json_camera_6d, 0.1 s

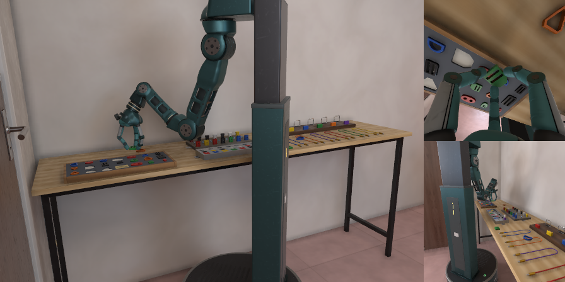R -341 20 1473, 3 97 24, 91 -13 39, 39, tips 0 -26 153, 25 14 152, -24 14 152. Base. Camera 426, -3 -97 -24
{"arm": {"position": [-0.341, 0.020, 1.473], "rotation": [-0.409, -0.205, 0.889, 0.912, -0.128, 0.389], "gripper": 0.039, "thumb": [0.000, -0.026, 0.153], "index": [0.025, 0.014, 0.152], "middle": [-0.024, 0.014, 0.152]}, "base": [0.000, 0.000, 0.000]}

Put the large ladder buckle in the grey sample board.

{"arm": {"position": [-0.385, 0.030, 1.441], "rotation": [-0.610, -0.176, 0.772, 0.792, -0.165, 0.588], "gripper": 0.034, "thumb": [0.000, -0.024, 0.152], "index": [0.023, 0.013, 0.152], "middle": [-0.023, 0.013, 0.152]}, "base": [0.000, 0.000, 0.000]}
